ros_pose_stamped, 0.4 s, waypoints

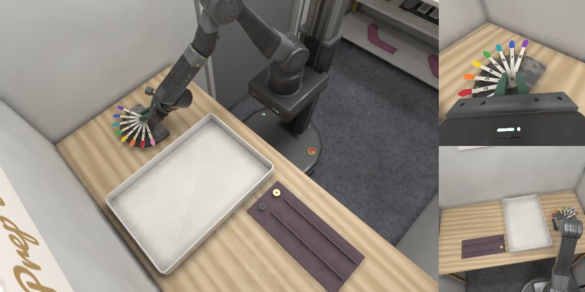R 634 -281 892, 54 -61 -58, -75 -67 0, 18. Base. Camera 834 492 1864, -29 -39 -87, -73 68 -7
pose: {position: {x: 0.6340, y: -0.2814, z: 0.8922}, orientation: {x: 0.811, y: -0.364, z: 0.419, w: 0.186}}
gripper: {position: 0.0176}
base: {forward: 0.0000, left: 0.0000, turn_left: 0.000}

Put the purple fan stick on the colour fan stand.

pose: {position: {x: 0.6337, y: -0.2813, z: 0.8907}, orientation: {x: 0.811, y: -0.364, z: 0.419, w: 0.186}}
gripper: {position: 0.0326}
base: {forward: -0.0008, left: 0.0003, turn_left: 0.000}
